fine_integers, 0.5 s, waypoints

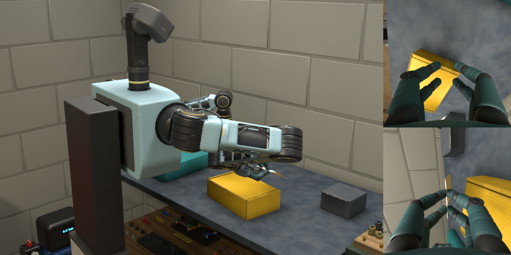R 502 -56 1018, 92 1 -39, -39 0 -92, 0, tips 18 -7 130, 19 5 130, -19 6 130, -19 -6 131. L 509 177 1003, 2 0 -100, 91 41 2, 22, tips 19 19 131, 19 -19 131, -19 -19 131, -19 19 131. Base. Camera -580 -1222 1669, 53 79 -30, 83 -56 -1
50227,-5555,101752,-15016,14935,-9846,0,1833,-659,12973,1857,450,13039,-1857,559,12990,-1857,-563,13064,50906,17706,100334,16963,26218,168,2158,1880,1897,13110,1857,-1881,13088,-1857,-1924,13116,-1857,1897,13149,0,0,0

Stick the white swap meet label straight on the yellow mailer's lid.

46139,3827,100366,-14934,15206,-9885,0,1833,287,12488,1857,-1262,12066,-1857,-1038,12109,-1857,1226,12058,50906,17781,100315,16958,26213,168,2163,1880,1892,13113,1857,-1871,13093,-1857,-1923,13122,-1857,1860,13150,0,0,0
